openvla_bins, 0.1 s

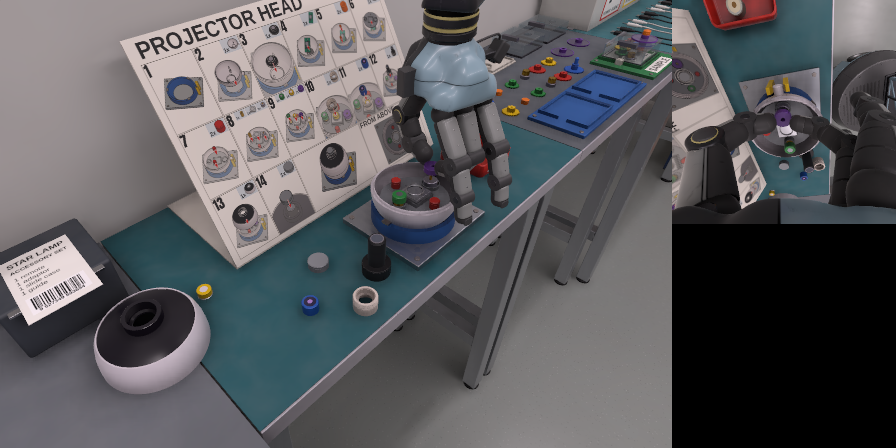R 134 -80 629, 4 75 66, 51 55 -66, 15, tips 0 -22 158, 30 95 176, 0 17 160, -30 94 177. Camera 439, -4 -75 -66

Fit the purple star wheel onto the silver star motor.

128 130 130 128 128 128 1 128 128 128 128 128 128 128 128 128 128 128 128
